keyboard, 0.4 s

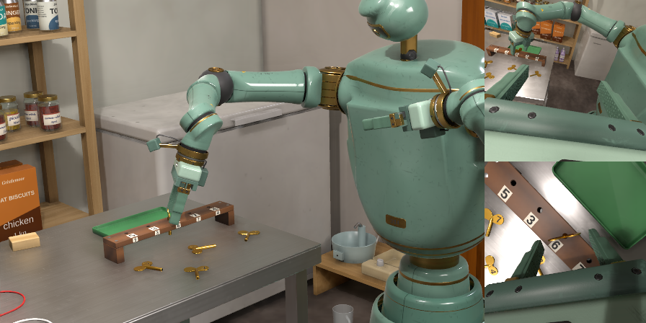R -176 577 1670, -34 94 -8, -16 2 99, 72. L 270 353 1525, -64 25 73, 76 1 66, 110. Camera 637, -1 27 96, 100 4 0

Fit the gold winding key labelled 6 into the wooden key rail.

R> d7 r35 w2
